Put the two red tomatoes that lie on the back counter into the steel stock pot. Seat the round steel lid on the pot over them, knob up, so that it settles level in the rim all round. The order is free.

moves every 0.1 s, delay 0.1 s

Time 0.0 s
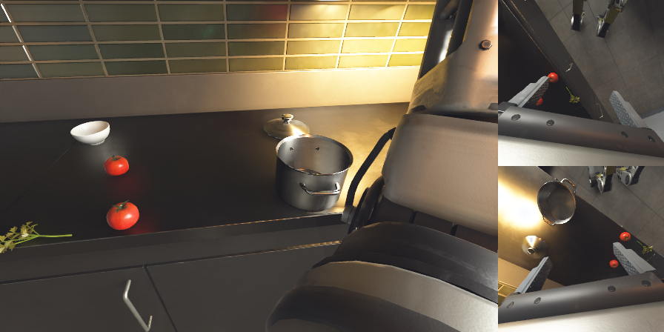C536 R500494354500600500439500421110e548473312 L444506281500600500439500421110e432473213

hold
L500499500
R500501500e503497500 L500497500e500496500
Re505494501 L500493500e500492500
Re507492502 L500489500e500489500
Re508490502 L500486500e500486500
Re509488502 L500484500e500484500
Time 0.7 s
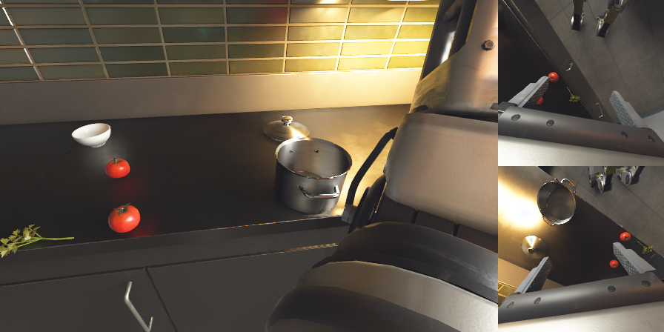C536 R500497354500600500439500421110e550474313 L444506281500600500439500421110e432473213

Re510487503 L500482500e499481500
Re510486504 L500481500e499480500
Re510485504 L500480500e500479500
Re509485503 L500480500e500479500
Re508486503 L500480500e500479500
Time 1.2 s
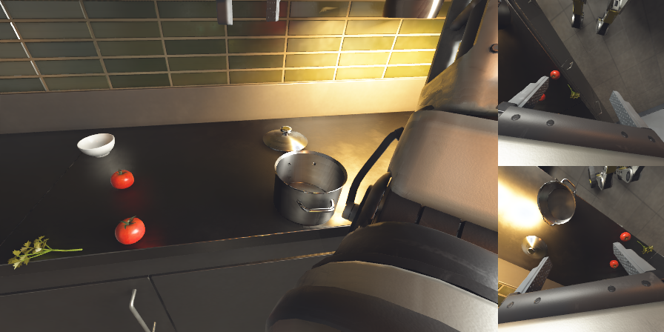C536 R500507354500600500439500421110e555477314 L444506281500600500439500421110e432473213

Re507487504 L500481500e500481500
Re506488503 L500483500e500483500
R500499500e505489503 L500485500e500485500
Re504491502 L500488500e500488500
L500492500e500491500
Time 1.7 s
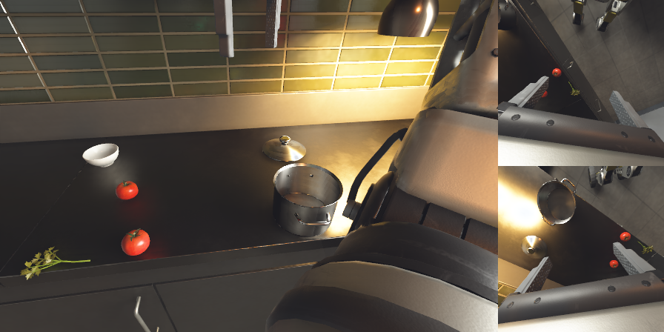C536 R500517354500600500439500421110e559480316 L444506281500600500439500421110e432473213

L500495500e500495500
hold
hold
hold
hold
R502500500500501500500
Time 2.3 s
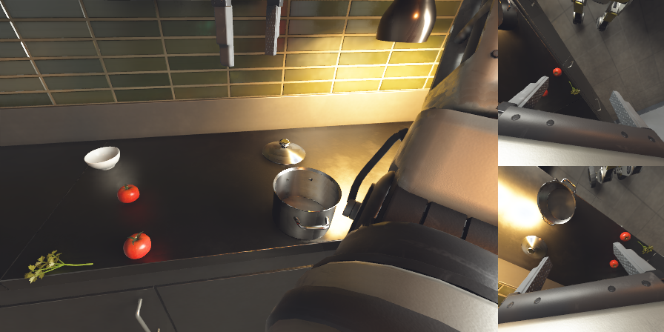C536 R500519354500600500439500421110e560480316 L444507281500600500439500421110e432473213

R507502501500503500500
R513506502499505500500
R517509503499507501500
R521512503499509501500
R523515502498511501500e522517502
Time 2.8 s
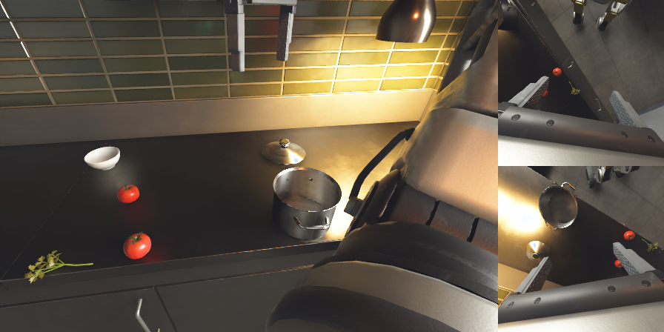C536 R506522355499600499433499426110e564483316 L444506281500600500439500421110e432473213

R524519500497512501500e524522504
R524524499496512500500e524525504
R522528497496512500500e523528504
R517531495496512501500e522532505
R512534493496510501500e520535507
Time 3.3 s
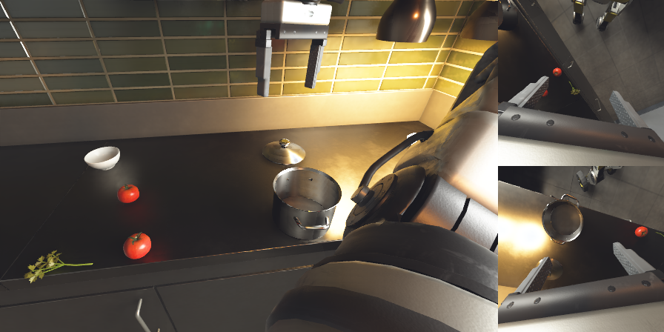C536 R518534354496600494418493443110e576495317 L444506281500600500439500421110e432473213

R505535490496508500500e515537510
R498535487496507500500e509538513
R492534485497505499500e505538514
R486531484498503499500e500537516
R481527483500502500500e493536518
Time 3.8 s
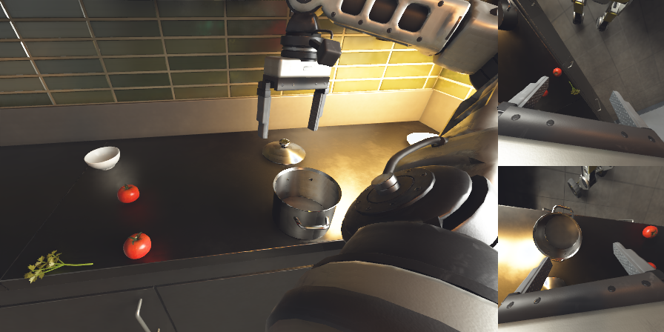C536 R518553348495599488411490455110e584514323 L444506281500600500439500421110e432473213

R477523482502500500500e489531518
R475519481503498500500e484526519
R474515481504498500500e481522520
R475510482506497500500
R477507483507497500500
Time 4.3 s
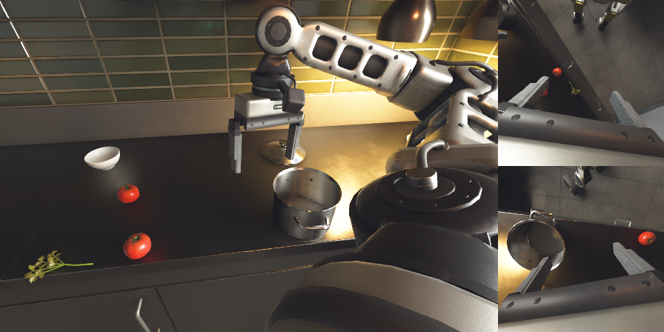C536 R505563338495600493412493453110e577530332 L444506281500600500439500421110e432473213

R479505484507497501500
R481502486507497501500e481504512 Le500500499
R484500488507497501500
R486499490507497502500
R489500491506498501500
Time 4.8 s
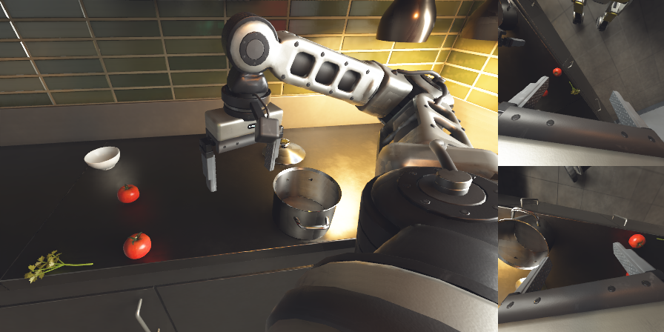C536 R495565331494600506415498448110e566534340 L444506281500600500439500421110e432472213

R493500494504499501500
R496500497502499501500e496498501
R498500499e500497499
Re500498499
hold
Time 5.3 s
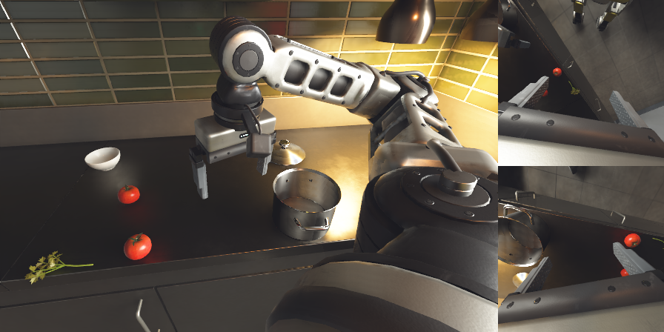C536 R492566329492599511416500446110e562535342 L444507281500600500439500421110e432473213

hold
R499500500500500500472
R495503500
R489508500499501499500
R479515499498502499500
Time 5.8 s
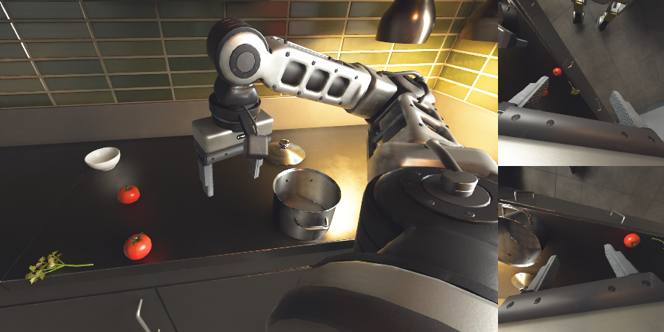C536 R491567329493599511416500446082e561535342 L444507281500600500439500421110e432473213

R469521499498503499500
R462525500498504499500e461509511
R459527500498504499500
R458528500498504499500
R457529499498504499500
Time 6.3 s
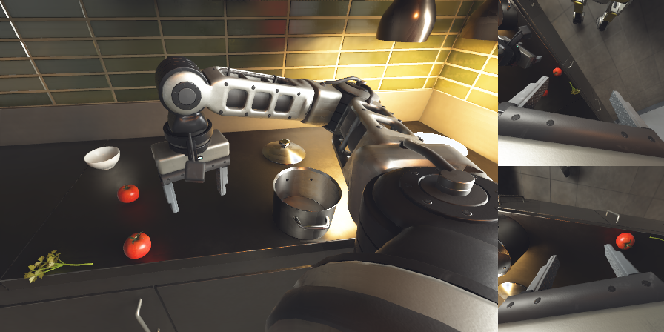C536 R473578328496600507412500452082e544539348 L444506281500600500439500421110e432472213

R457529499498504499500
R457528499497504500500
R457529499497504500500
R457528500498504499500
R460526500498504499500
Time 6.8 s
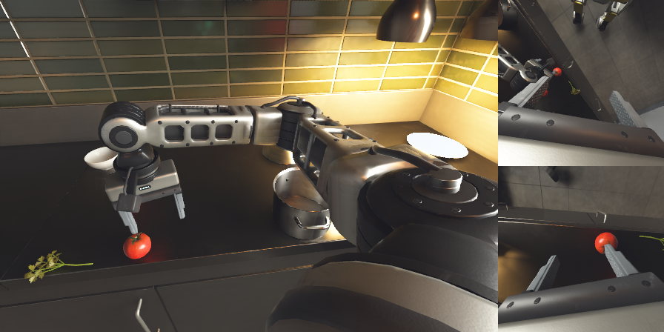C536 R450594328499600503409500459082e522547347 L444506281500600500439500421110e432472213

R465523499498503500500
R475517500499502500500
R483511500
R491505500500501501500
hold
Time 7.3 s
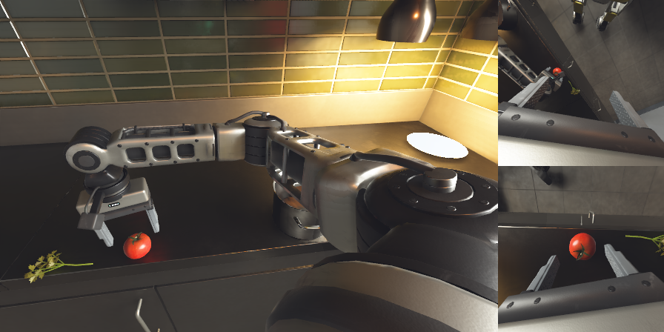C536 R436603328501600500407501462082e507552343 L444506281500600500439500421110e432472213

hold
hold
R500506501
R500512501
R501518500
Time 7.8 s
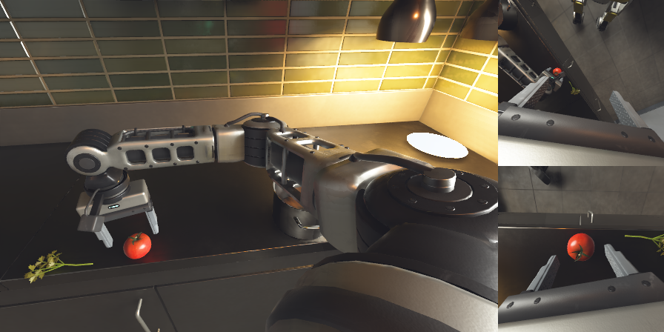C536 R436605328500600500407500463082e507553342 L444506281500600500439500421110e432472213

R501520500e501505499
R500517500
R500512500
hold
R500502500
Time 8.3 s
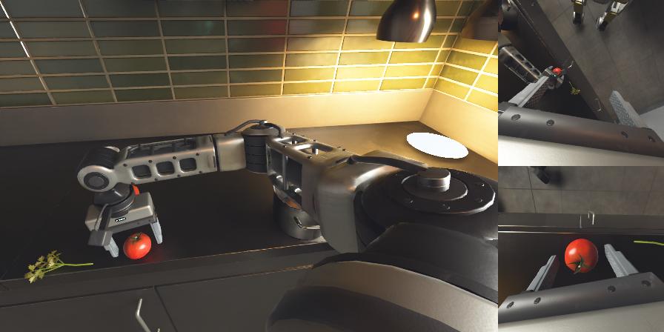C536 R436613328500600500407500463082e507556342 L444506281500600500439500421110e432473213

hold
R500500500500500500470
hold
hold
hold
hold
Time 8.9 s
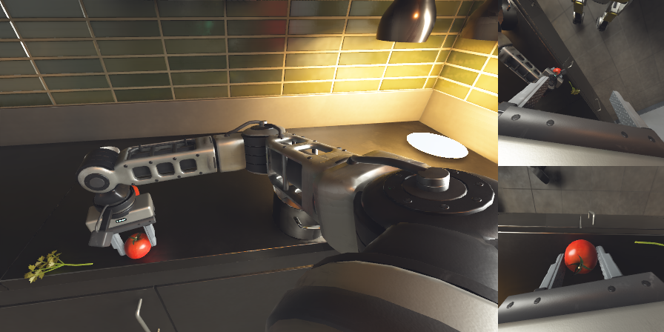C536 R436613328500600500407500463053e507556342 L444506281500600500439500421110e432473213

hold
R502492501
R507484502
R518476504
R531473505499501500500
R542473508498501499500
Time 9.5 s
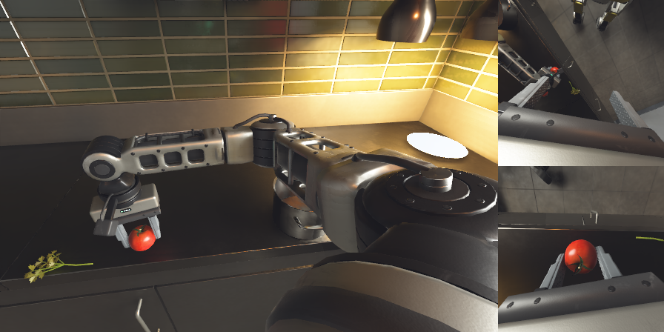C536 R442606329500600500407500463053e511554344 L444506281500600500439500421110e433473213

R549476510498501499500
R552479510498501499500
R553482510498501499500
R553483510498501499500
R553483510498501499500
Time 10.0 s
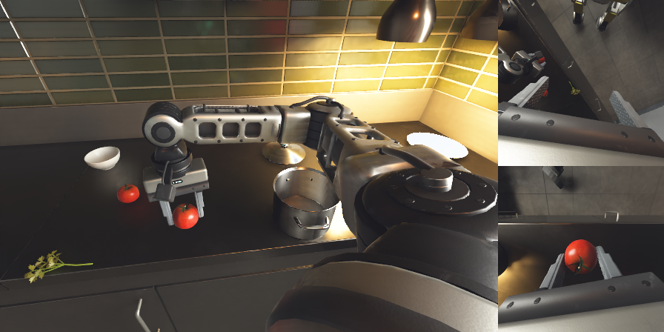C536 R468594334500600497406499465053e535547348 L444506281500600500439500421110e432473213

R554483510498501499500
R554484510498501499500
R553484510498501499500
R553483510498501498500
R553483510
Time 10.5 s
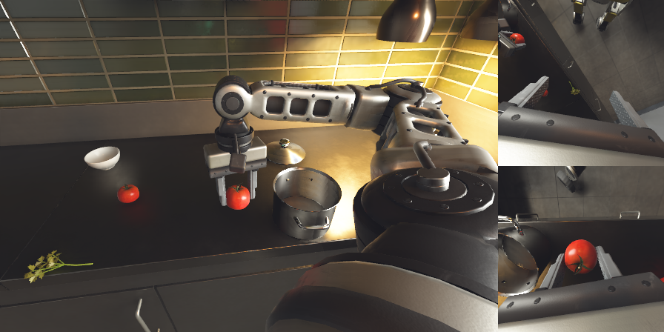C536 R496585339501600494406499467053e564538341 L444506281500600500439500421110e432473213

R553483510498501499500
R554484510498502499500e541486464
R553486510e535489463
R551492510499501499500
R546497509498501499500
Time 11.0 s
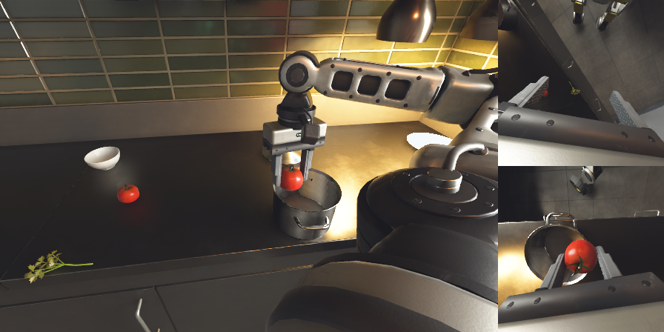C536 R524577345502600492405500469053e587529322 L444506281500600500439500421110e432473213

R532505506
R517511503
R506508502500500499500
hold
R500500500
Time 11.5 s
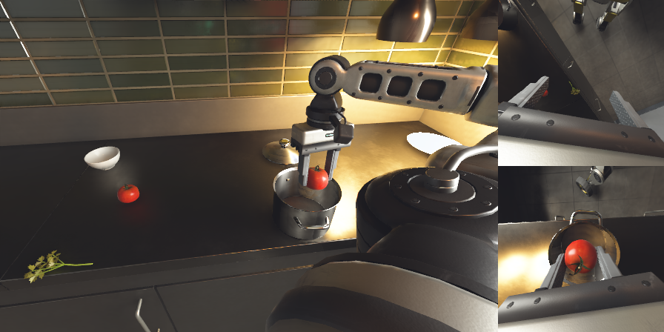C536 R536580347503599490405500470053e594526312 L444506281500600500439500421110e432473213

hold
R500501500
R500505500
R500512499
R500522499
R499530499
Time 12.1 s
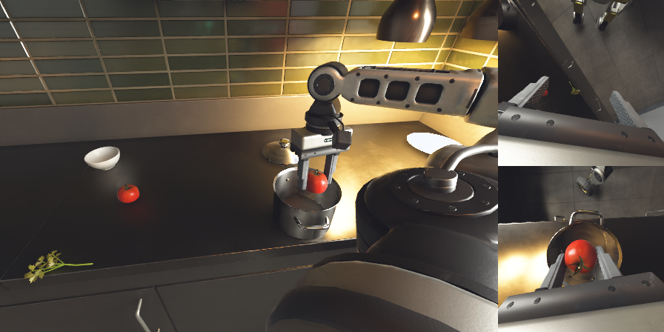C536 R536584347503599490405500470053e594525312 L444506281500600500439500421110e432472213

R499536500
R500538500e497504506
R501537500
R500534500
R500527500
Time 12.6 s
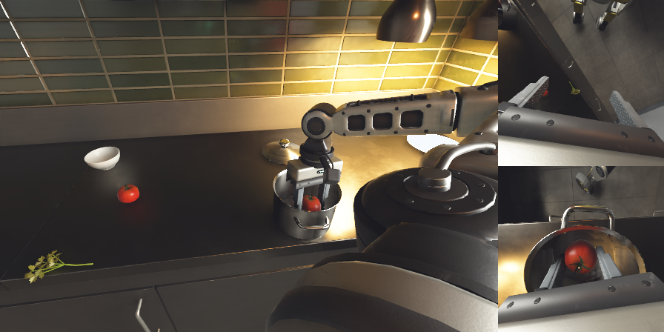C536 R536603347503599490405500470053e593526315 L444506281500600500439500421110e432473213

R499519500
R500513500
R500509500
R500505500
R500502500500500500515
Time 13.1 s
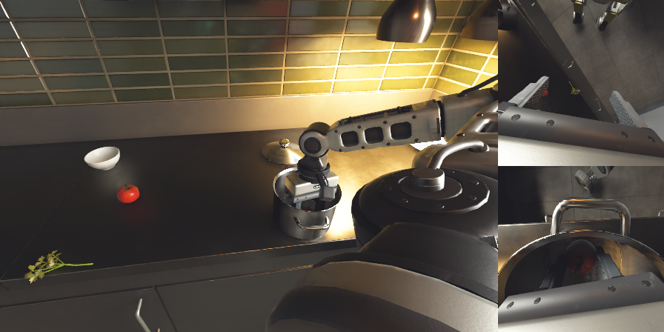C536 R536612347503599490405500470053e590527318 L444506281500600500439500421110e432473213

hold
hold
hold
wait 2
R500492500
R500483500
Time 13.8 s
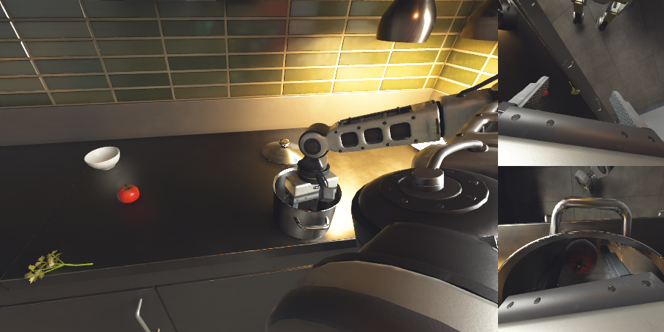C536 R536612347503599490405500470068e590527318 L444506281500600500439500421110e432473213

R500471500
R499460500e507498489
R496452501501500500500e506501491
R490450501502499501500e503503496
R478455504503499502500e495506509
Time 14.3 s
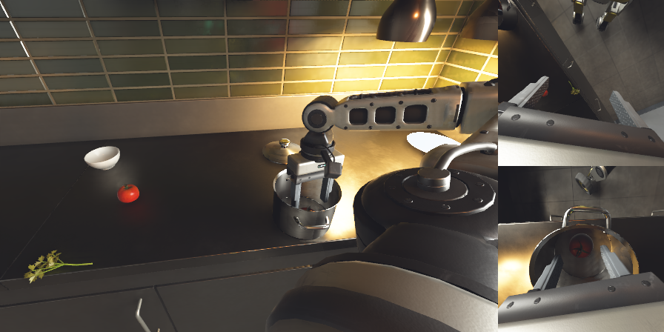C536 R535595347503600491405500470068e593526314 L444506281500600500439500421110e432473213

R466464506504499502514
R455479508504498501500
R449492508504498501500
R446503509505499502500
R447509509505499503500
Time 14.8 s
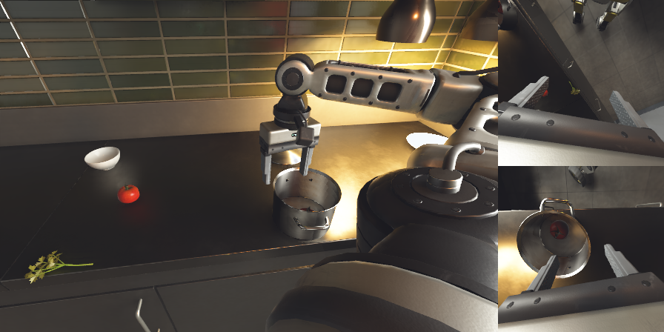C536 R517580350500600498406500467082e584530326 L444507281500600500439500421110e432473213

R447511509505498503500
R447511509505498502500
R447511509505498502500
R447511509505498502500
R448511508505498502500
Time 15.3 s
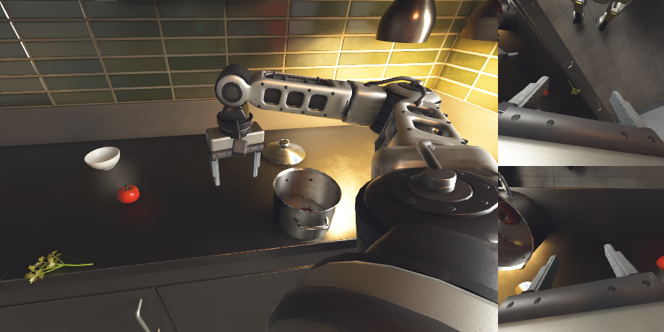C536 R489585355497600507407499464082e562538342 L444507281500600500439500421110e432473213

R448512509506499503500e453509512
R447512509506499503500e454509508
R447510509506498503500e453509505
R448511509505498502500e453508502
R448511510505498502500
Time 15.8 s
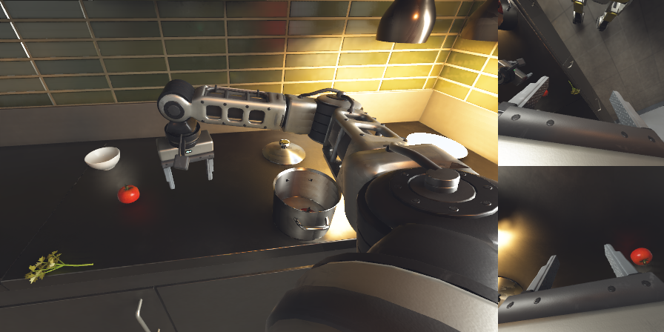C536 R460591359493598516408499462082e536545348 L444507281500600500439500421110e432473213

R447511510505498503500
R448511510506498503500
R448511510506498502500
R448512510506498502500
R451513510505499502500
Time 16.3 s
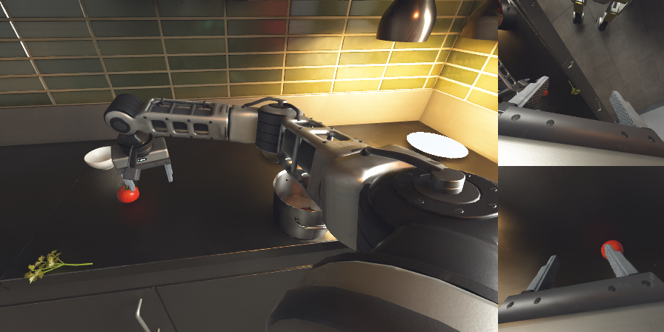C536 R433596364489596524409500459082e510548345 L444506281500600500439500421110e432472213

R458513510505499503500
R470512509504499502500
R483511507503499501500
R493506504502499501500
R498502502
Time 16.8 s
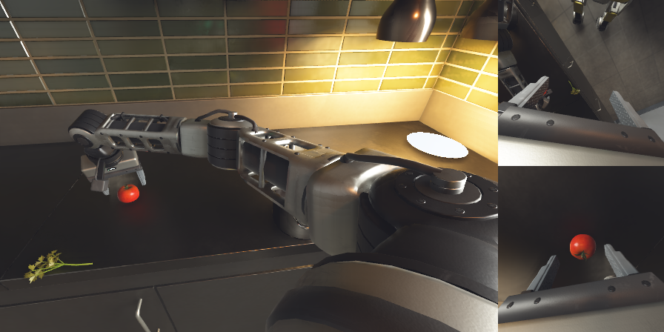C536 R414603368486594530410500457082e492550336 L444506281500600500439500421110e433472213

hold
hold
R499506502
R499512504
R498517506
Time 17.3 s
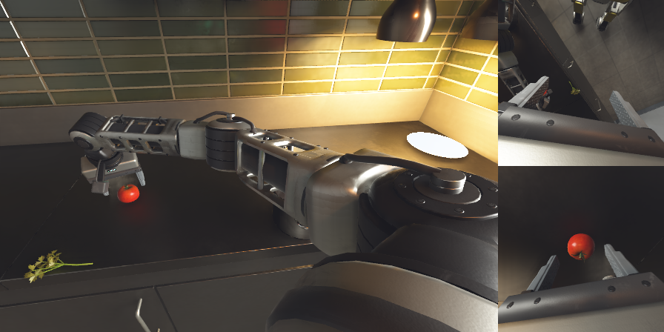C536 R413604369485594531410500457082e491550336 L444506281500600500439500421110e432472213

R497519507
R497517506
R498511504
R499505502
hold
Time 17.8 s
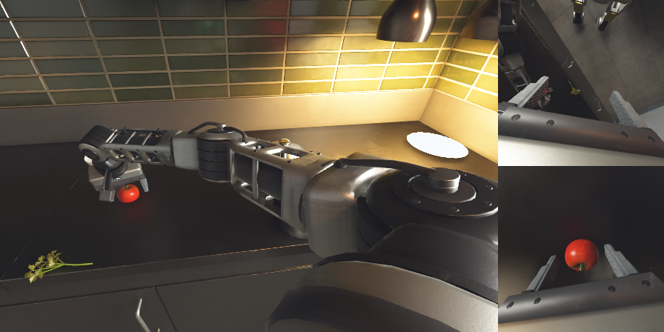C536 R412613372485594531410500457082e488553332 L444506281500600500439500421110e433472213

hold
R501500500500500500470
hold
hold
hold
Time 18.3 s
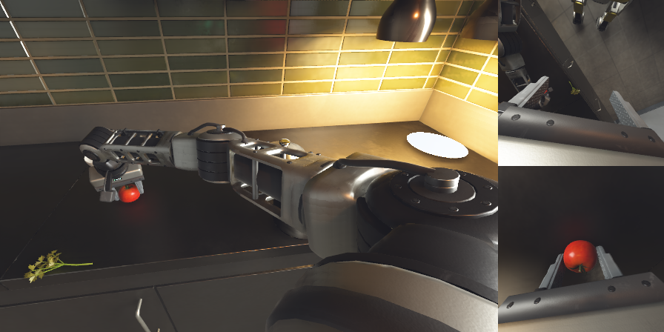C536 R412613372485594531410500457054e488553332 L444506281500600500439500421110e432472213

hold
hold
R503495498e505495505
R508488496
R520480495
R532477494499501500500
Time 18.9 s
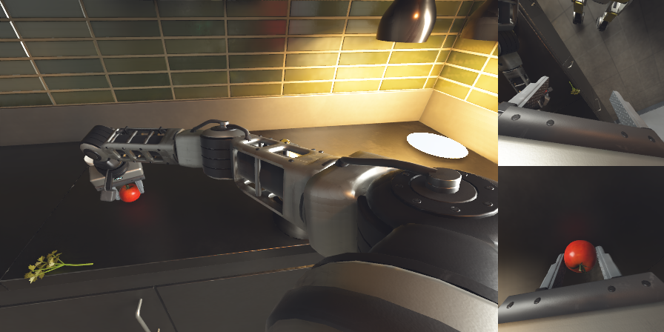C536 R413611371485594531410500457053e491552334 L444507281500600500439500421110e432473213

R542476495499502500500
R548478495499502499500
R551481495498502499500
R552483496498502499500e550490513
R552484497499502499500e550489509
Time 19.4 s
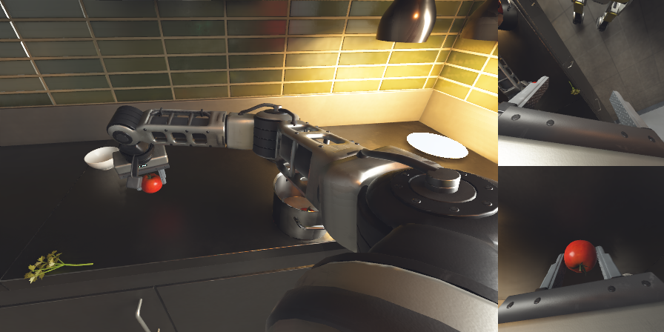C536 R435600368486594530409500459053e515549346 L444507281500600500439500421110e432473213

R552485497499502499500e550490505
R552486497498502499500e551491501
R553485498498502499500e549488498
R553485498498502499500
R553486497
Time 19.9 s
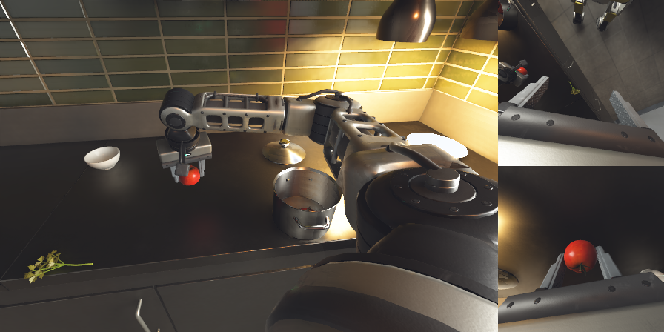C536 R463591367488595529408500462053e541543348 L444506281500600500439500421110e432473213

R553486497499502499500
R553486497499502499500
R552485498498502499500
R552485498
R552486498499502500500
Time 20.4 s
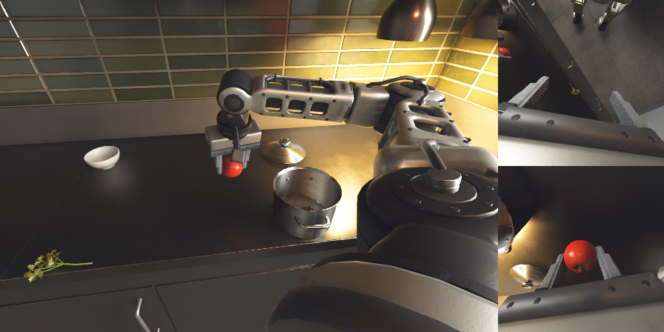C536 R491584365490596527406500465053e567536339 L444506281500600500439500421110e433472213

R553487498499502500500
R553489497499502499500
R552490497499502499500
R550495497499502499500
R545500498499502499500
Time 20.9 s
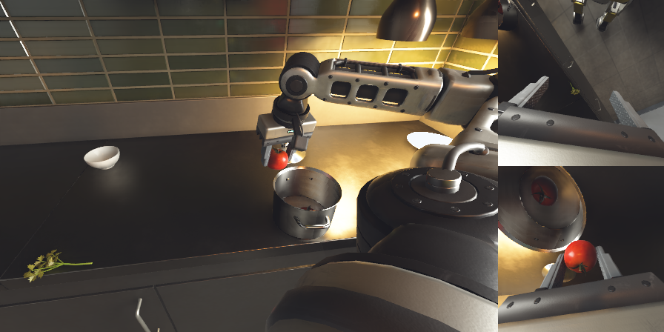C536 R519577363491596526405500468053e589528320 L444506281500600500439500421110e433472213

R531505499
R517509500499501500500
R507507500
hold
hold
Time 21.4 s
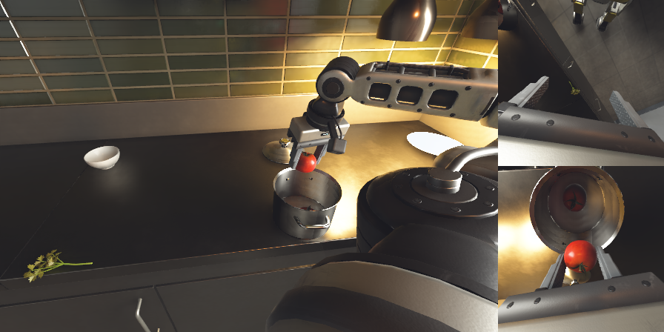C536 R533580363492597525405500470053e597525308 L444506281500600500439500421110e433472213

hold
hold
hold
R500505500
R500512500
R500522500
